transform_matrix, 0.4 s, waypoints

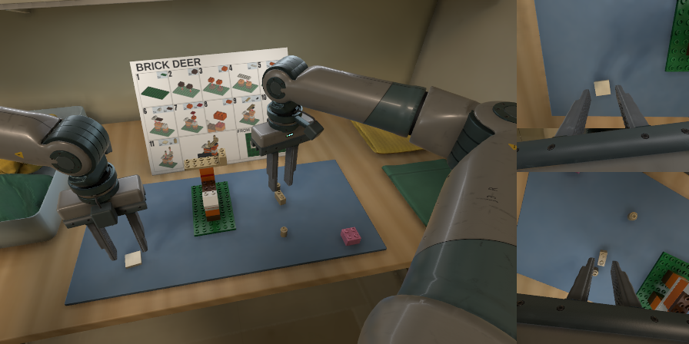R 620 -284 72, 0 0 -100, -37 93 0, 32. L 480 47 53, 0 0 -100, 24 -97 0, 47. Camera 94 -183 585, 74 -7 -67, -10 -100 -1
right matrix: -0.928 -0.373 -0.002 0.620 -0.373 0.928 -0.001 -0.284 0.002 0.000 -1.000 0.072; gripper: 0.032
left matrix: 0.970 0.244 -0.001 0.480 0.244 -0.970 0.000 0.047 -0.001 -0.001 -1.000 0.053; gripper: 0.047

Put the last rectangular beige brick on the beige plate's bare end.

right matrix: -0.949 -0.316 -0.001 0.620 -0.316 0.949 0.000 -0.284 0.001 0.000 -1.000 0.029
left matrix: 0.970 0.244 -0.002 0.480 0.244 -0.970 0.000 0.047 -0.002 0.000 -1.000 0.053
